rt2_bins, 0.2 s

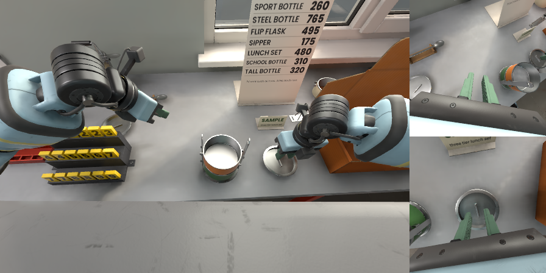R 407 -251 48, 7 2 -100, 13 -99 -1, 28. L 468 120 185, 41 -33 -85, -63 -77 0, 20. Base. Camera 166 0 535, 54 0 -84, 0 -100 0

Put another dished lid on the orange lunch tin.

0 129 129 115 126 128 125 191 128 128 128 128 128 128 209 128 128 128
